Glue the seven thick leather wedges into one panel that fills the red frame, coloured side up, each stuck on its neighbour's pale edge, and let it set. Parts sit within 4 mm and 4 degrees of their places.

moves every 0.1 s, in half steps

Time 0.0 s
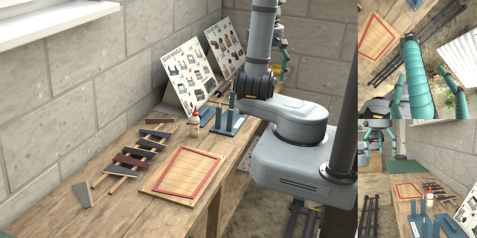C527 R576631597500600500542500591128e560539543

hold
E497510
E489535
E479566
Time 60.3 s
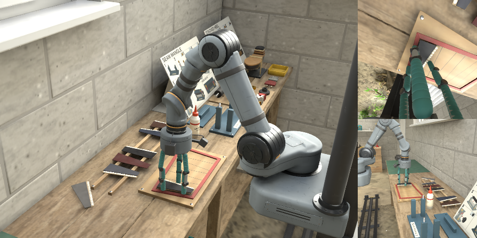C527 R502703536500600492431506572065e528580522

R500506500
hold
R496500502
hold
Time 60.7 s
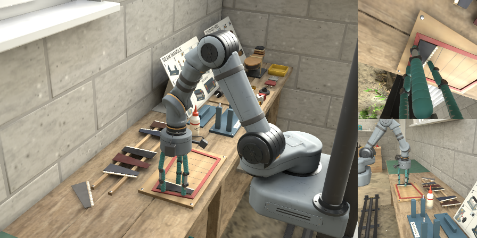C527 R501704536500600492431506572065e527581522

R497500500500500503500
R500502500500500506500
hold
hold
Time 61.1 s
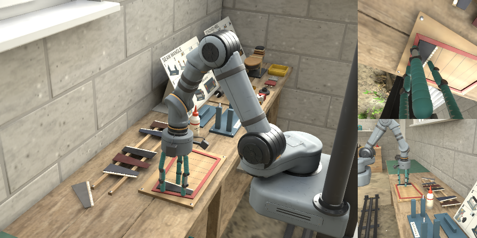C527 R501704536498600492431504572065e528581522

hold
R500500500500500500510
R500500500500500500506
hold
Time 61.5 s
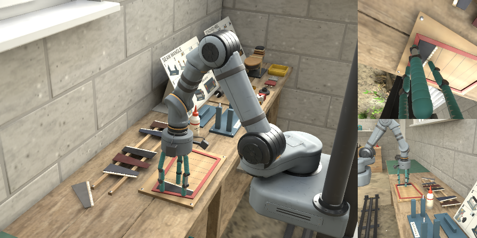C527 R501704536498600492431504572071e528581522

hold
R498500499499500502500
R497500495496500502500
R497500495496500502500
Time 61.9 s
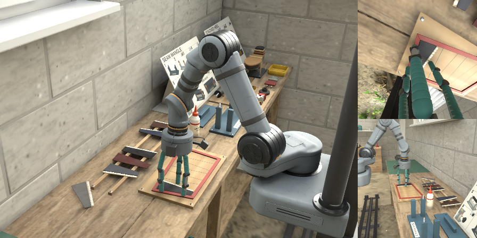C527 R501704536497600491431505572071e528581523

R495500493
R495502493
hold
R498500496
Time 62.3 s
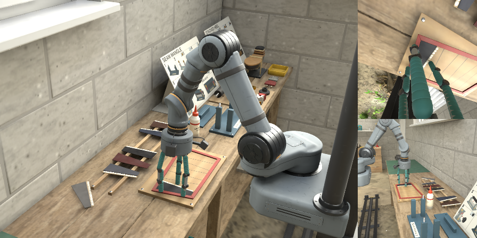C527 R501704535497600491431505572072e528581523

R500496500501498498500
R500490503504500498500
R500484500
R501486498
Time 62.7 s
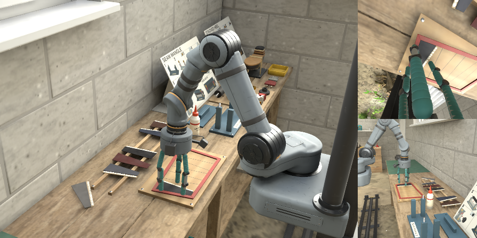C527 R501702535498600493431504572071e529580521

hold
R499498502
hold
R500500500
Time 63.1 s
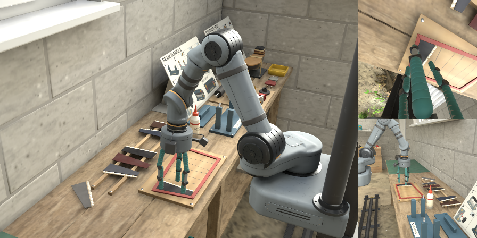C527 R501701535498600492431504572071e530579521

hold
hold
R499486502500502500504
R496474502498508499500
R488480508500526497500
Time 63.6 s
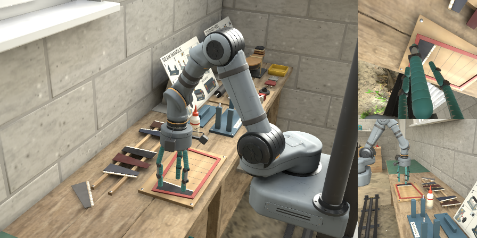C527 R500698536498600492433505574075e531578520

R478494516501548496500
R466500521502570494500
R458500527502584494500
R455500527502592494500
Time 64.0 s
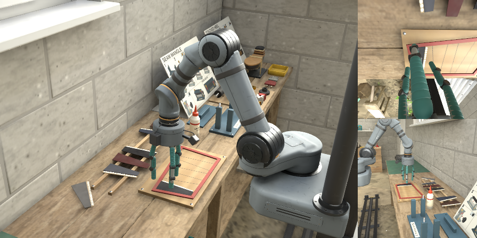C527 R493697540499600494477505597075e527580522

R457500529502594494500
R457500529504594495500e475526507
R455500527503594497500
R455500527504594498500
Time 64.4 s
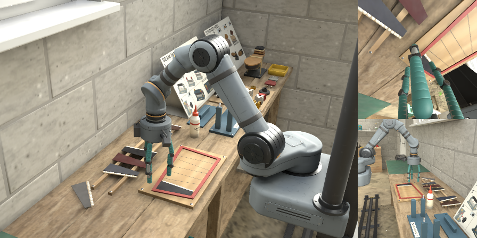C527 R484697546500600496547504588075e521585524

R455500530505594497500
R455500530504594498500
R455500527506594500500
R455500527506594500500
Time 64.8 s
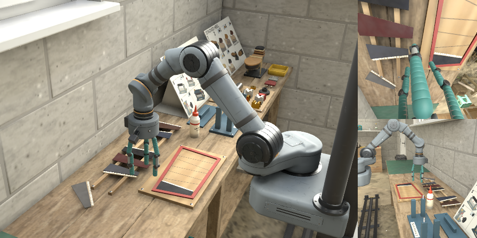C527 R474697553501600499594499535075e515590527

R454500529506594500500
R454500529506594502500
R457500529506594502500
R457500529506592502500
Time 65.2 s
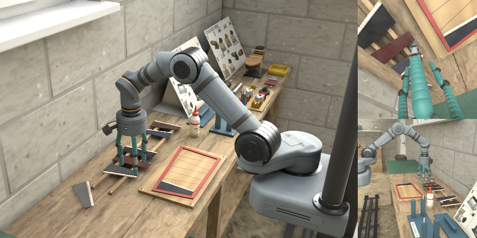C527 R464697559502600502593499463075e508597531

R458500527506588502500
R465502522506572502500
R474502515504552501500
R485510508503530503500e492522501
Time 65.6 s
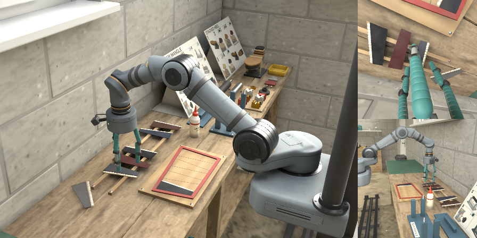C527 R456697564503600504560501420075e503603534

R493518505502512501500
R499514502
R500506500
hold
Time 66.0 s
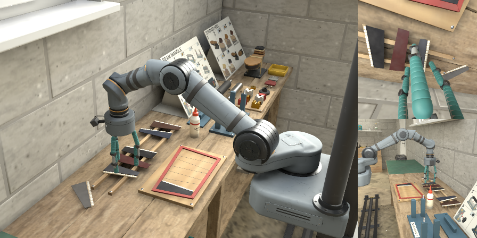C527 R456700564503600504555502417075e502606534

hold
hold
hold
R500510500500500503500
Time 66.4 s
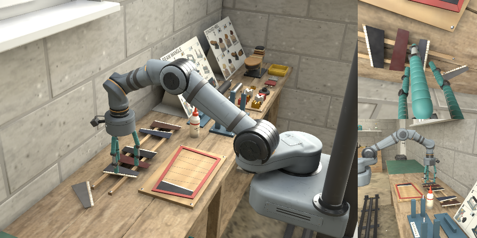C527 R456700564502600505556503417075e502606534

R498518499
R497520497
R498518499500500503500
R498514499
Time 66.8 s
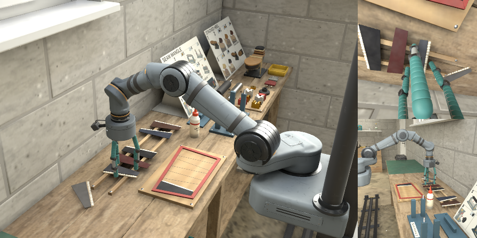C527 R455704564500600505555504417075e502607534

hold
hold
R500500500500500500485
hold
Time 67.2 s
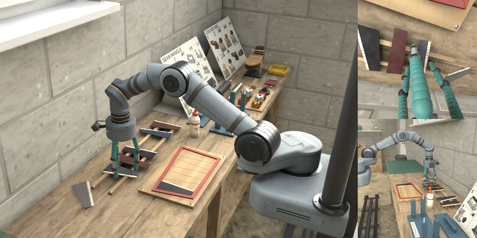C527 R455705564500600505555504417072e502608533

hold
hold
hold
hold
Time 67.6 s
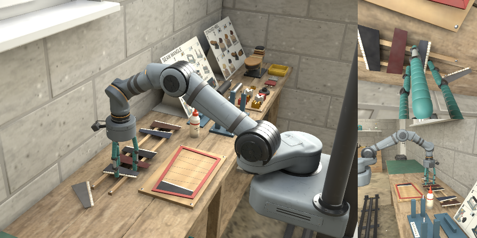C527 R455705564500600505555504417066e502607533

R500500500500500500493
R500500500500500500504
hold
hold
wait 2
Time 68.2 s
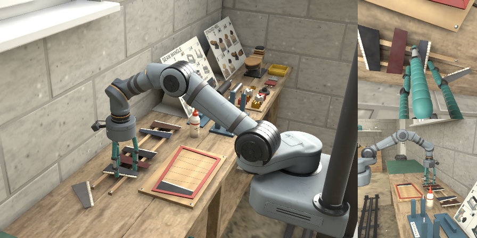C527 R455705564500600505555504417065e502607533

R500488500
R502474501500498500500
R507466498498490499500
R512466495498478499500
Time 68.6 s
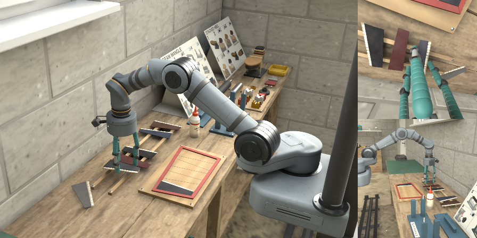C527 R456699564500600504560503420065e503604533

R522480490498458499500
R534494485498438499500
R544500483496422499500
R548500481496414499500
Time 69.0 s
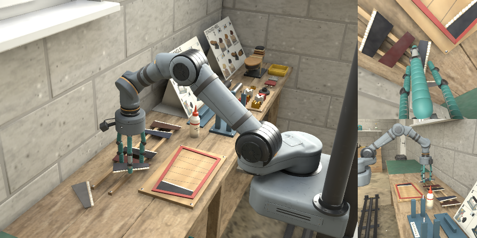C527 R464697560498600503591502460065e509598531

R550500482497412500500
R550500479497410500500
R550500479498410499500e530478487
R550502479498412499500
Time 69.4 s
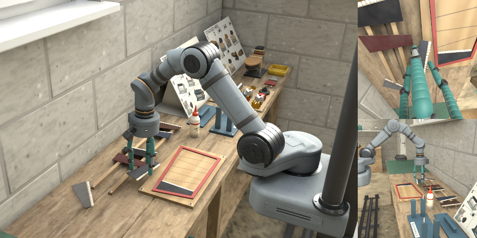C527 R475698556497600500596503527065e516591528

R550502479499410502500
R550502479499410502500
R550500479499410502500
R550500479500410503500
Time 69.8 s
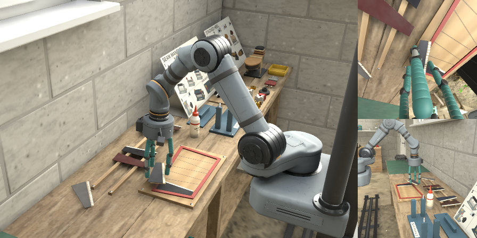C527 R486698551495600498557505582065e523585526

R551500481500410503500
R551500481500410503500
R548502481502410504500
R547502482502412504500e529490488
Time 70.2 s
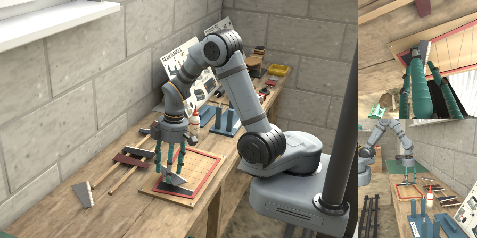C527 R497698547493600496492504600065e530581524

R544500483502420504500
R538502483502432504500
R525510490500452503500
R514514493500474500500
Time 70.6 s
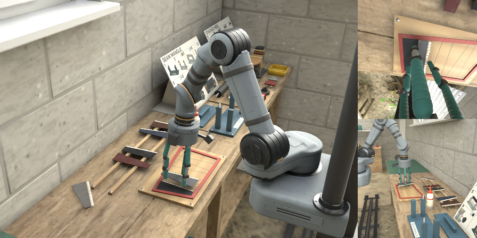C527 R504699544493600494450502586065e535579523

R507514498500490500500
R503510500500496500500
R500506500
hold
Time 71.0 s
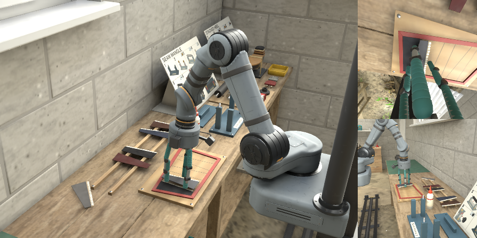C527 R505702544493600493447502585065e534580524

hold
R500500500
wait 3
R499504502501500498500
R500508503
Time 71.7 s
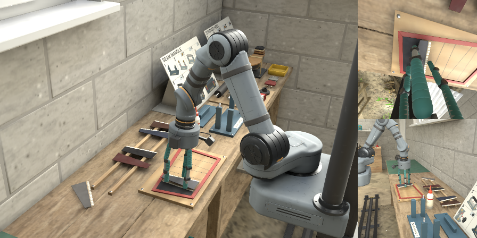C527 R505702544493600494447502585065e534580524

R500508503501500498500
R500508503
R500506500
hold
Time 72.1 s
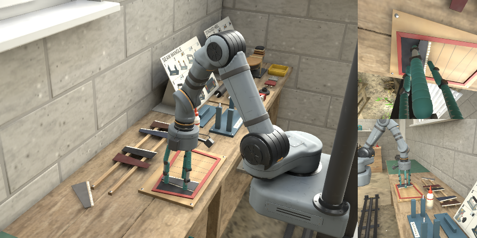C527 R504704545494600494447502585065e532581525

R503500497
R504500498498500499500
R503502500498500496500
R502502501497500495500
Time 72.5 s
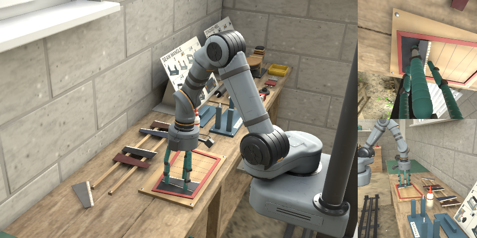C527 R505704544495600494447503585065e532582525

hold
hold
hold
R501500498500500500510
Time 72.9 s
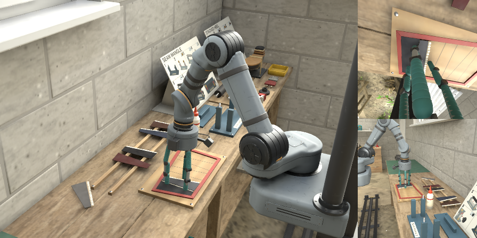C527 R505704545496600493447504585065e531582526

R501500498500500500506
hold
hold
R499500502
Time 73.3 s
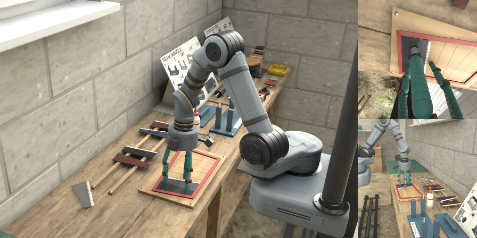C527 R505704544496600493447504585076e532582526

R500500506
R503500505
R503500505
R502494504
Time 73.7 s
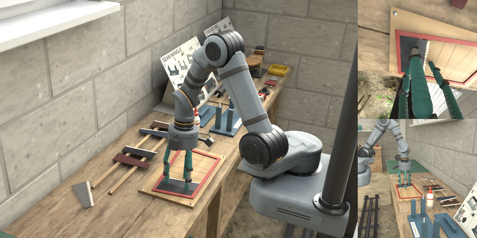C527 R506704545496600493447504585072e532582527

R500486503
R500484500
R500490500
R500496500
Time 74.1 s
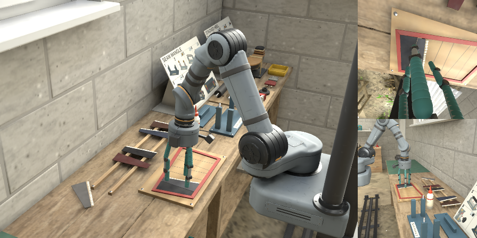C527 R506701546496600493447504585072e533580526

hold
hold
hold
R500486503
R498474509500500500507
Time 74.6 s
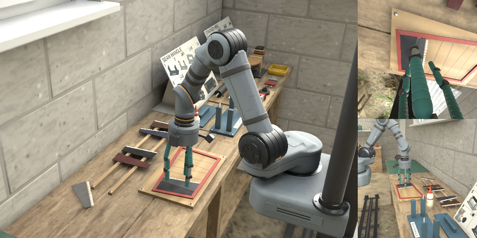C527 R506700546496600493447504585072e534580525

R495480527500498500500
R494494550500496500500
R488500575500494500500
R485500593501494498500
